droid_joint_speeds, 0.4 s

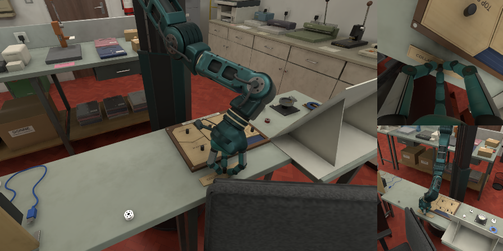R joints -63 40 43 -38 -96 -72, 361 396 26, 0 0 -100, -70 71 0, 16, tips 0 -16 153, 14 8 153, -14 8 153. Torso joints 777. Base. Camera 750 432 463, -75 -28 -60, -33 94 -3

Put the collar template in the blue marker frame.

[0.00, 0.01, -0.03, 0.00, 0.02, 0.02, 1.00, 0.000, 0.014, -0.003, -0.009, -0.005, -0.004, 0.011, -0.006, -0.004, 0.000, 0.000, 0.000, 0.000]
